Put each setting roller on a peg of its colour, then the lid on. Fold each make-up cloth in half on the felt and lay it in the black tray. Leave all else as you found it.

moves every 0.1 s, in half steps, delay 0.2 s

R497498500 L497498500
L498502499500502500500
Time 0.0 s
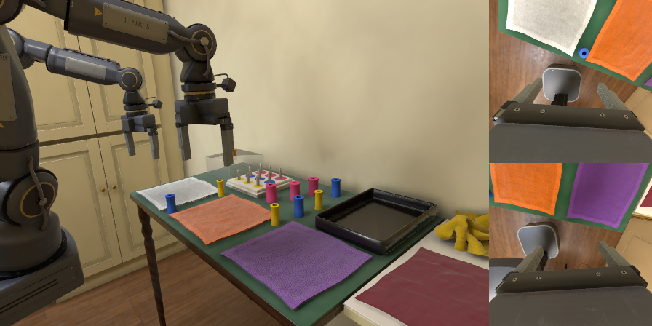C515 R476541408500600500580500440110e410462370 L417553483500600500580500441110e343469470

L500506500500504500497
L507514501500508500500
L513524503500512500497
L519536502500518500500
L523546503501522498497
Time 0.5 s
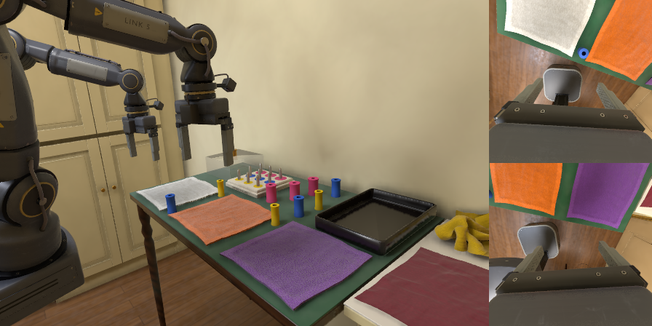C515 R476541408500600500580500440110e410462370 L418555483500600500579500438107e345470471

L527554504501526498500
L529558505498530499497
L529558505498530499500
L529554505501528498497
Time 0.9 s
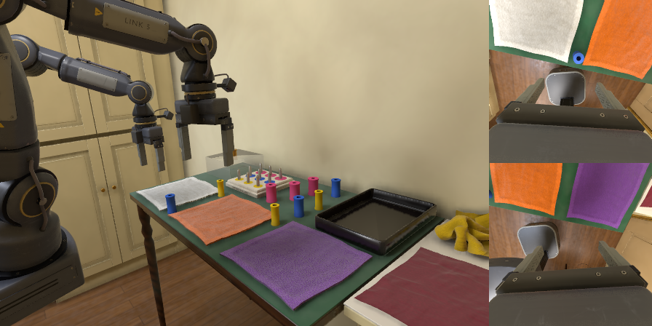C515 R476541408500600500580500440110e410462370 L423564484500600500568501427101e351475473

L526548503501524498500
L522538502500520500497
L514528501500514500500
L507516501501508498497
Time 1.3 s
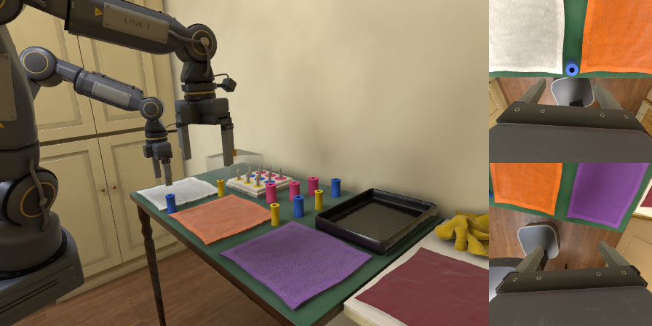C515 R476541408500600500580500440110e410462370 L429576485500600500552500415095e359483476

L502508501500504497500
L499500502498502499497
L497498500500500500500
L498498499500500500497
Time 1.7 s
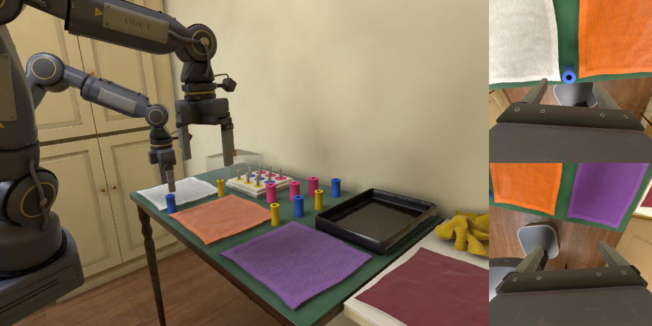C515 R476541408500600500580500440110e410462370 L432580485500600500545500411089e362486477

hold
L497498500500500500497
hold
L496498499500500500497
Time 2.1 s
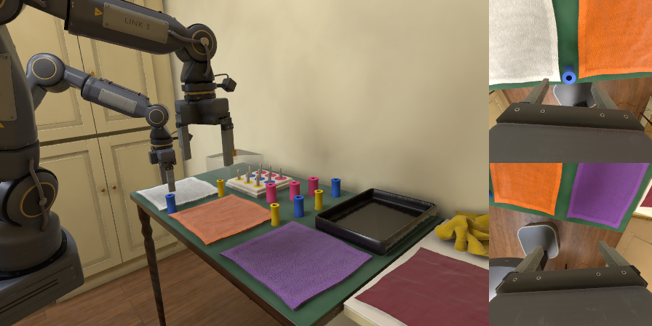C515 R476541408500600500580500440110e410462370 L432580485500600500545500411083e362486477

hold
L498498499500500500497
hold
L497500500501500498497
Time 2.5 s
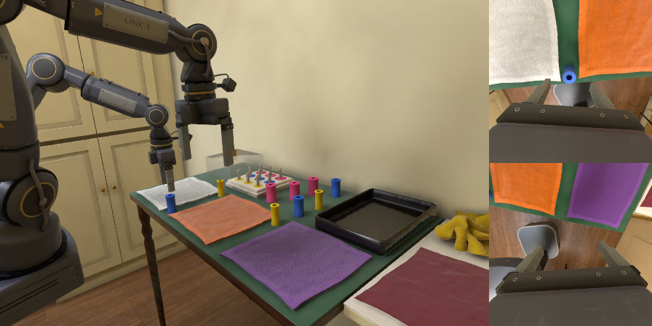C515 R476541408500600500580500440110e410462370 L432580485500600500545500411074e362486477

L497500500
L497498500500500500497
L497500500
L497506500500500500497
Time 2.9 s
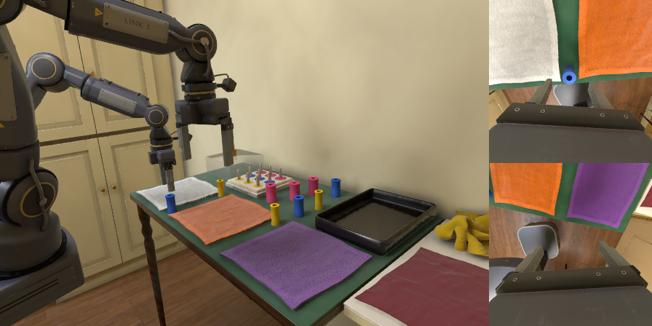C515 R476541408500600500580500440110e410462370 L432580485500600500545500411071e362486477

L499514502
L498526503
L499536504500500500497
L499540504
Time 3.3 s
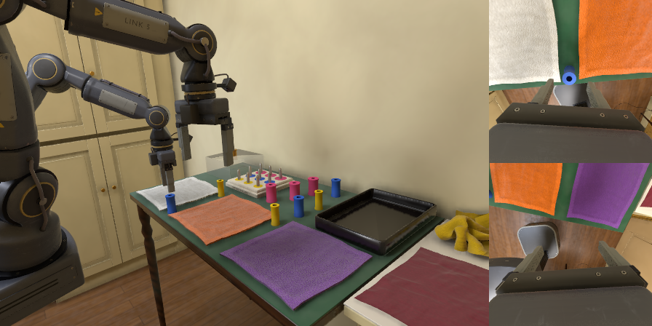C515 R476541408500600500580500440110e410462370 L432582486500600500545500411065e363487477

L499538502500500500497
L497536500
L497530500500500500496
L497522500
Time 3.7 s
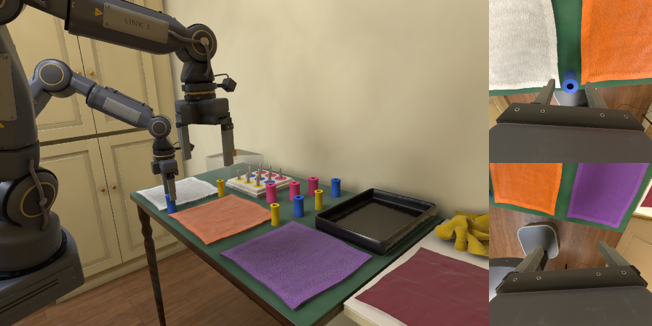C515 R476541408500600500580500440110e410462370 L432590486500600500545500411059e366491478

L497512500
hold
hold
L498498499501500498497
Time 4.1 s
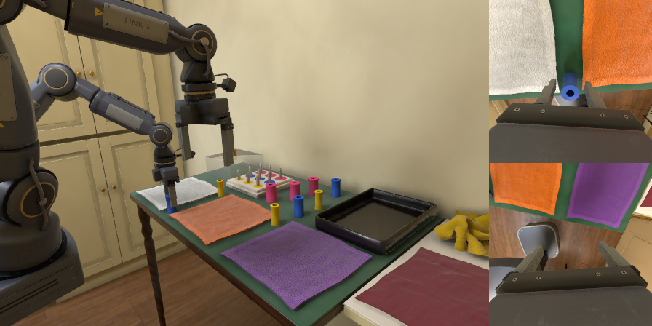C515 R476541408500600500580500440110e410462370 L432595486499600500545500411055e367493478

hold
L497498500500500500497
hold
L497498500498500499497
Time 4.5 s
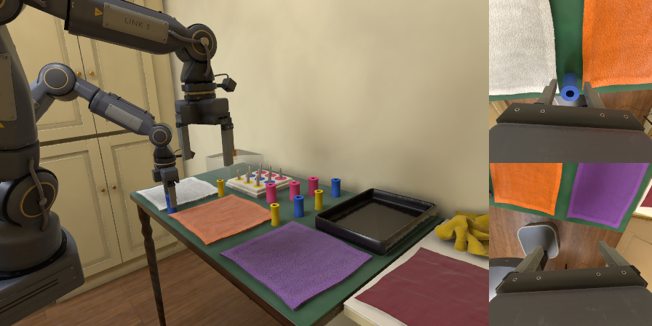C515 R476541408500600500580500440110e410462370 L432595486500600501545500411052e367493478

L498498499
L498498499500500500497
hold
L497498500500500500497
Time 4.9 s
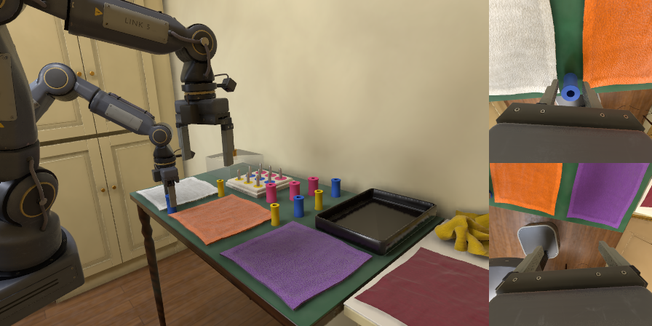C515 R476541408500600500580500440110e410462370 L432595486500600500545500411046e367493479

hold
L497498500500500500497
hold
L498498499501500498497
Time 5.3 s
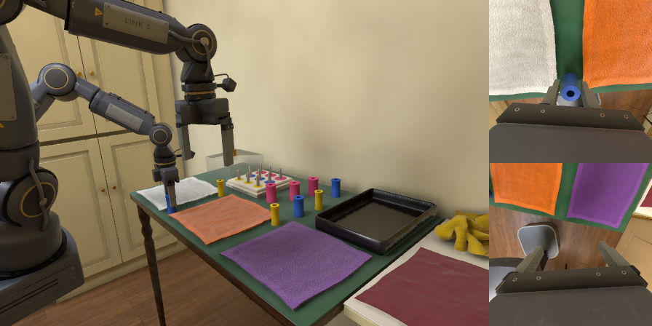C515 R476541408500600500580500440110e410462370 L432595487500600500545500411040e367493479

hold
L497498500500500500497
hold
L497500500500500500497
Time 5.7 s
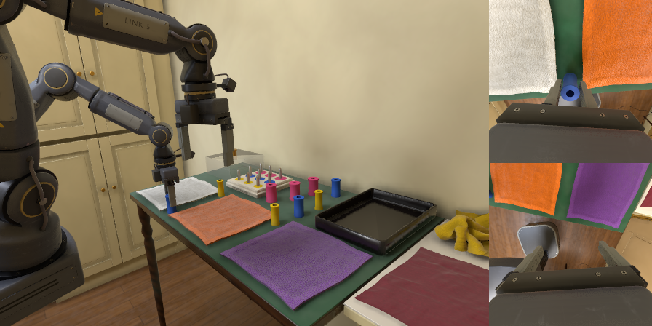C515 R476541408500600500580500440110e410462370 L432595486500600500545500411034e367493478

hold
L498500499500500500497
hold
hold
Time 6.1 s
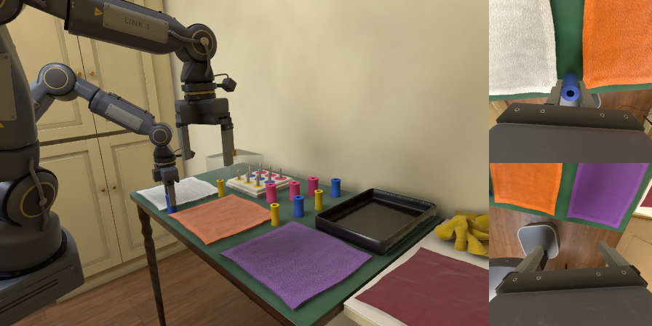C515 R476541408500600500580500440110e410462370 L432595487500600500545500411030e367493478

L497494500
L497484500
L497470500
L497456500
L493442505
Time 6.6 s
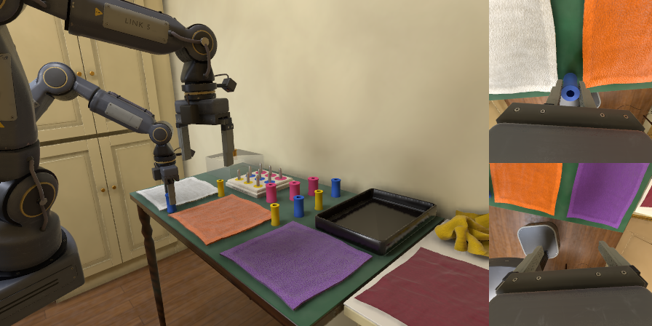C515 R476541408500600500580500440110e410462370 L432593487500600500545500411030e367492478

L489432514500504500500
L484430526500512500500
L480436535500520500500
L480450535500520500500
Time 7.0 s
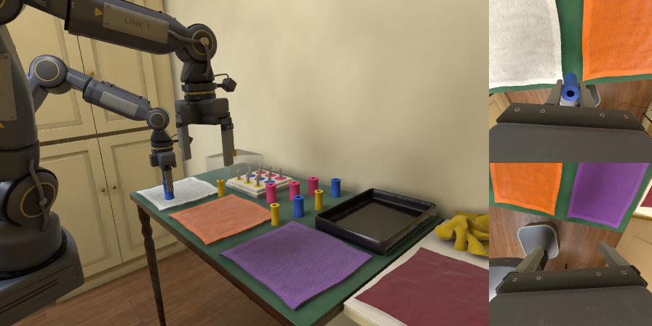C515 R476541408500600500580500440110e410462370 L431581489500600500543500410030e363487478

L483460530500516500500
L487474520500510500500
L491484511500506500500
L495492503
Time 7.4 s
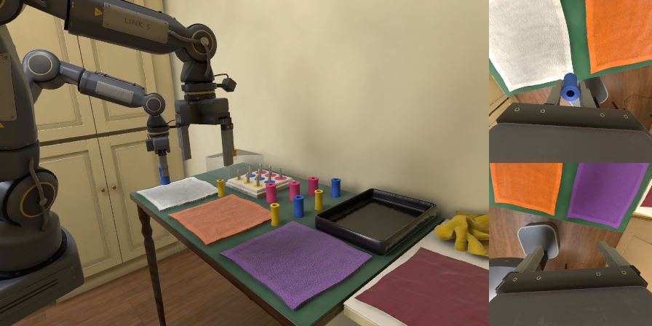C515 R476541408500600500580500440110e410462370 L428571495500600500531500405030e357483481

hold
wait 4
L496498499
hold
L496498499
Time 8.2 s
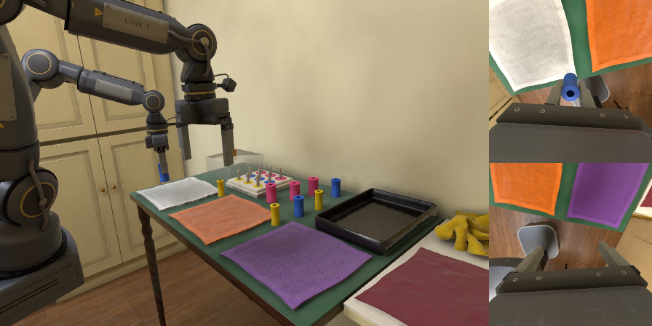C515 R476541408500600500580500440110e410462370 L427570496500600500530500404030e356483482

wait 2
B501500499
B507499495
L497498500 B518497487
B532494478
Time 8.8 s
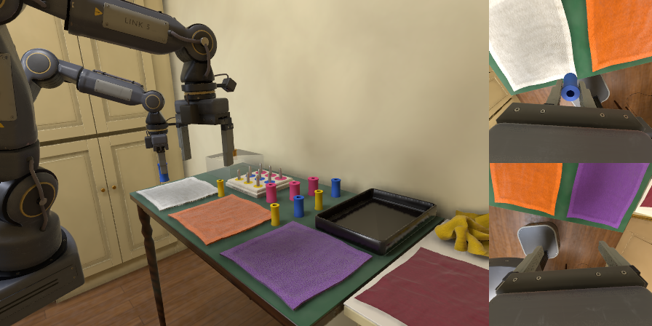C515 R476541408500600500580500440110e410462370 L427570496500600500530500404030e355483482

B545492469
B554490462
B561488457
B563487456
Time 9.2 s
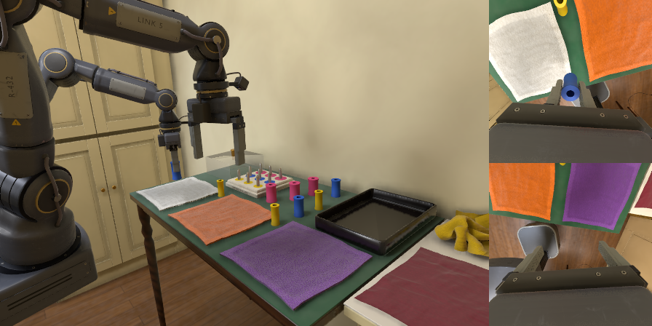C515 R484540408500600500577500436110e417462374 L441570499500600500524500403030e368483489

B562487456
B560488457
B553490462
B545492469
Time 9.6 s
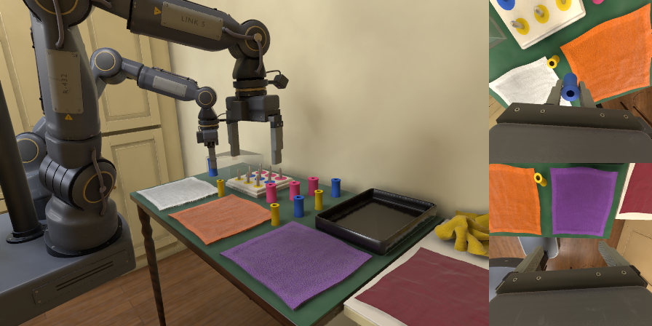C515 R504541407500600500568500426110e432462382 L472570503500600500511500401030e399483502

B534494477
B521496485
hold
hold
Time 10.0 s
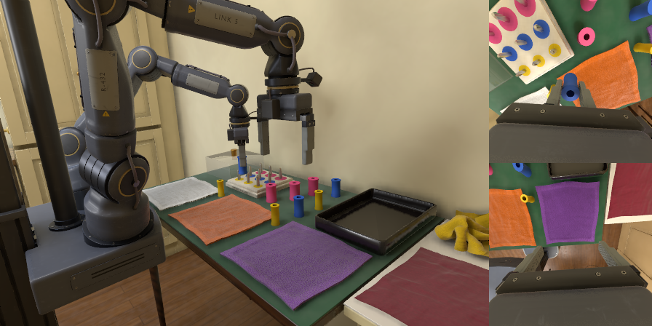C515 R518541404500600500560500420110e444462386 L496570502500600500502500400030e422482509

hold
hold
hold
hold
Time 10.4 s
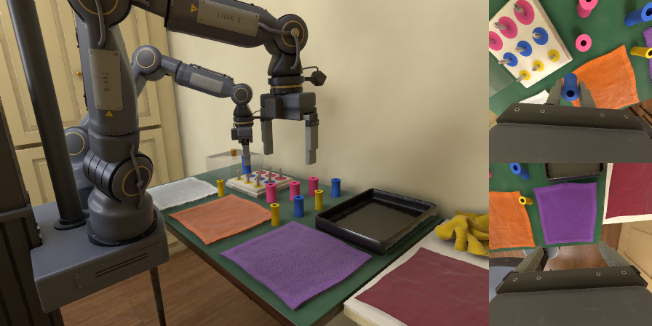C515 R519540403500600500560500420110e445462386 L497570502500600500501500400030e425482509

hold
L497498507
L498498519500502500500
L501500537500504500500
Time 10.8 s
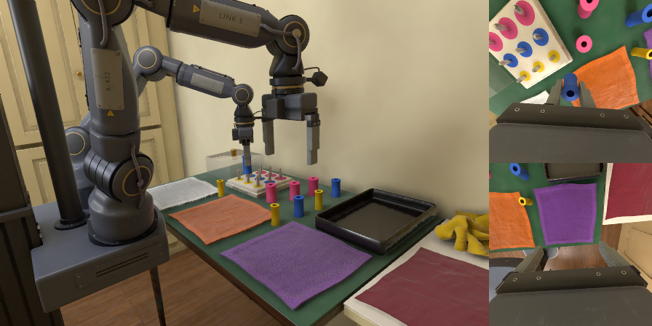C515 R519541404500600500560500420110e445462386 L498570502500600500501500400030e425483509

L502500552500504500500
L502500571500506500500
L502500584500508500500
L503502592500510500500
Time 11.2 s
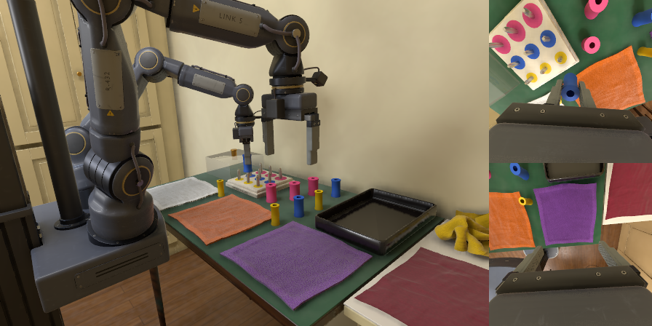C515 R519541404500600500560500420110e445462386 L498570509500600500499500400030e425484512

L504500595501510498500
L503500592501508498500
R497498500 L504500585500508500500
L502500571500508500500
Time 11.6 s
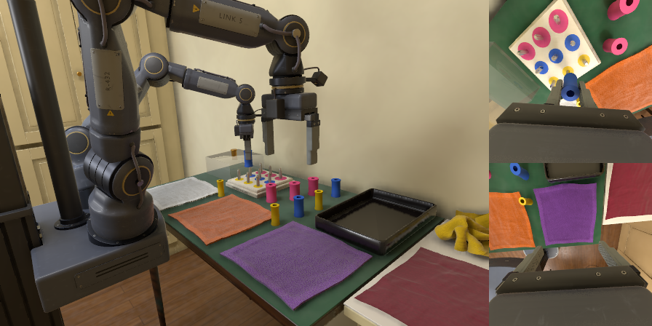C515 R519541404500600500560500420110e445462386 L500571527500600500492500400030e425488520

L500502554501506498500
L500506541501504498500
L499512533
L498516519
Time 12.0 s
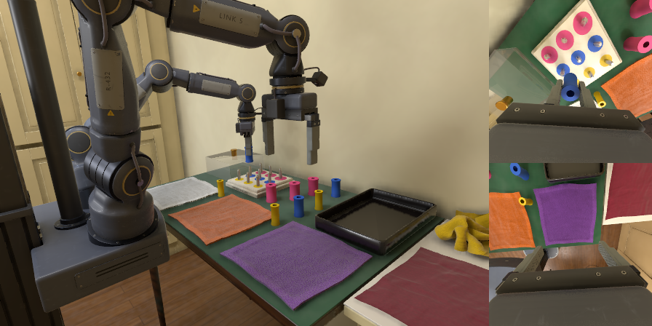C515 R519541404500600500560500420110e445462386 L500571542500600500487500401030e426492526

L498516509
hold
hold
hold
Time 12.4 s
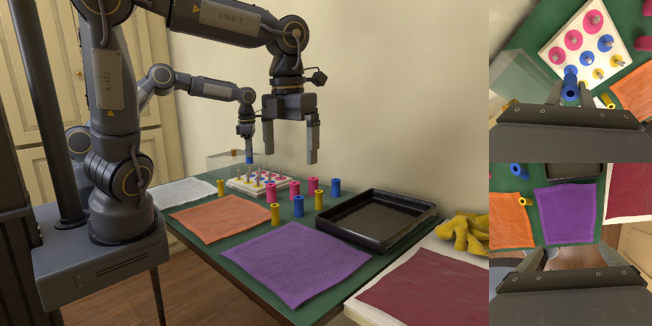C515 R519541404500600500560500420110e445462386 L501574547500600500486500401030e427495528

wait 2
L497502500
L498504499
L498508499
L498510499
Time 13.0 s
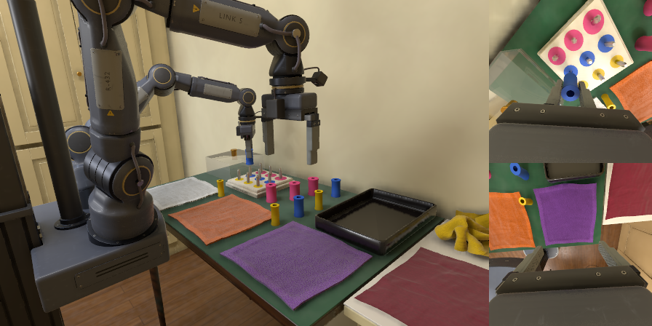C515 R519541404500600500560500420110e445462386 L501575547500600500486500401030e427495528

L497510500
L497510500
L497508500
L497510500
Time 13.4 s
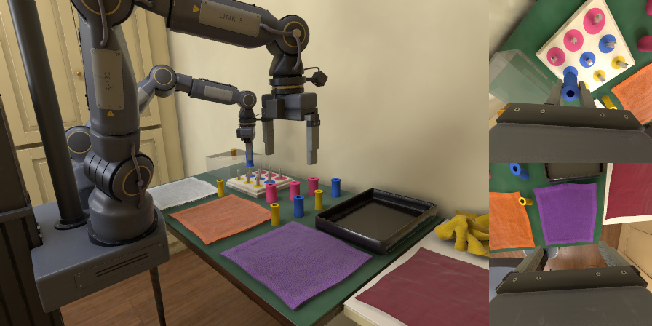C515 R519541404500600500560500420110e445462386 L501577547500600500486500401030e427496529

L497510500
L497510500
L497508500
L497510500
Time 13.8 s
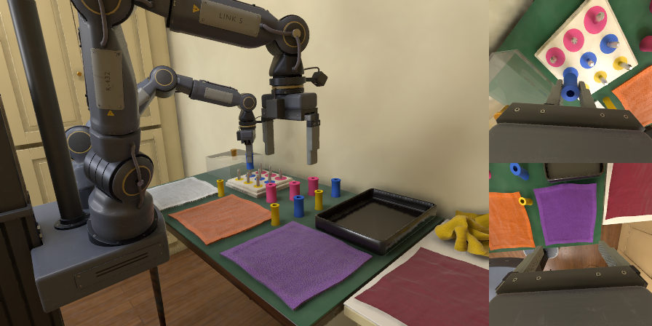C515 R519541404500600500560500420110e445462386 L501580547500600500486500401030e428497529

L497510500
L497510500
L497510500
L497510500
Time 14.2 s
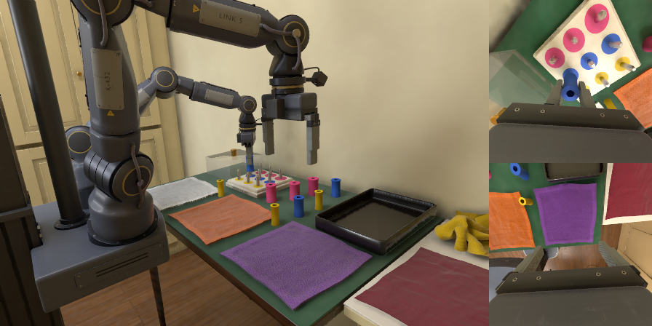C515 R519541404500600500560500420110e445462386 L501582547500600500486500401030e428498529

L497510500
L497510500
L497510500
L498508499
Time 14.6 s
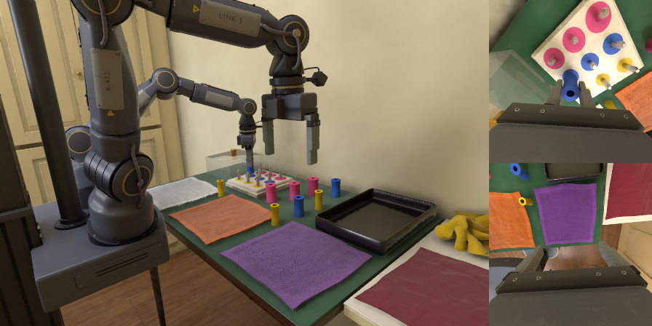C515 R519541404500600500560500420110e445462386 L501585547500600500486500401030e429499530

L498506499
L497504500
L497504500
L497504500
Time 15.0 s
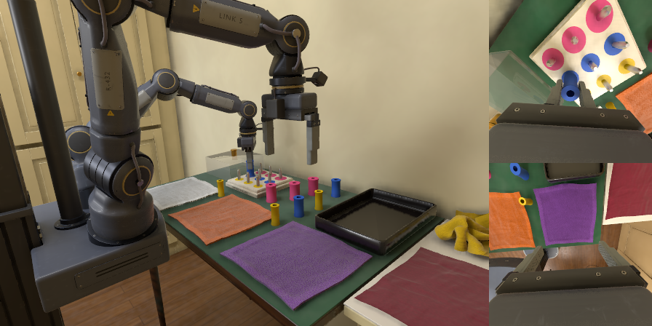C515 R519541404500600500560500420110e445462386 L501586547500600500486500401030e429500530

L497504500
L497504500
L497506500
L498506499
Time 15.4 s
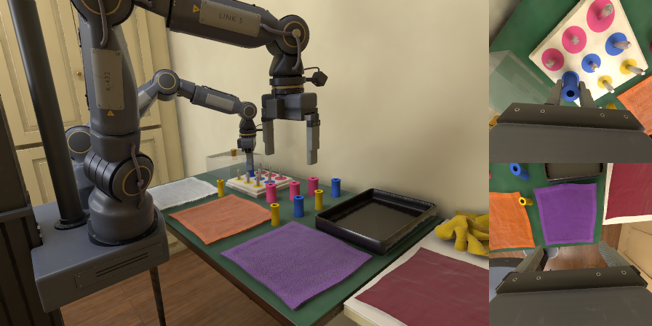C515 R519541404500600500560500420110e445462386 L501588547500600500486500401030e429500530

L497498500
hold
hold
hold
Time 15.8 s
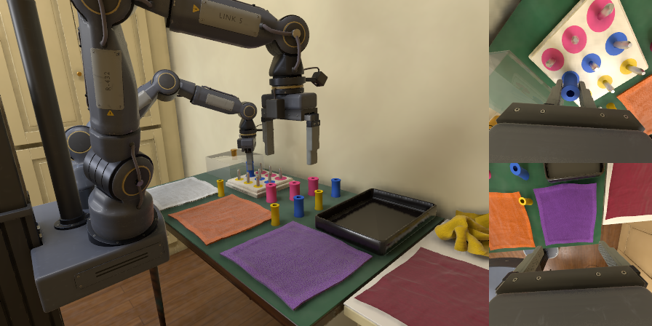C515 R519541404500600500560500420110e445462386 L501588547500600500486500401030e430500530

hold
hold
L498498499500500500519
hold
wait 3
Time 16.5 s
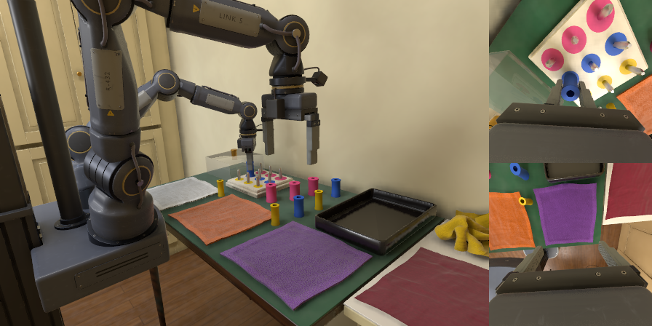C515 R519541404500600500560500420110e445462386 L501587547500600500486500401030e430500530

hold
L497498500
L497490500
L497480500
L497464500
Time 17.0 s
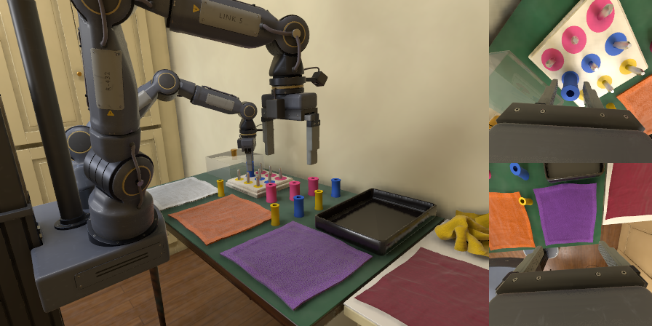C515 R519541404500600500560500420110e445462386 L501587547500600500486500401049e429500530

L497452500
L495446496
L487452487
L473466473
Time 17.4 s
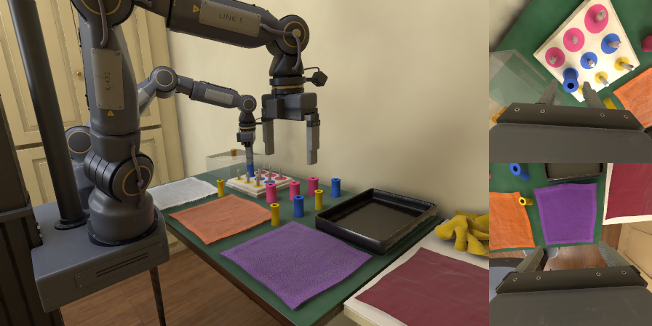C515 R519541404500600500560500420110e445462386 L501580547500600500486500401049e428497529

L457482458
L446496446
L439502439498500499497
L437506434
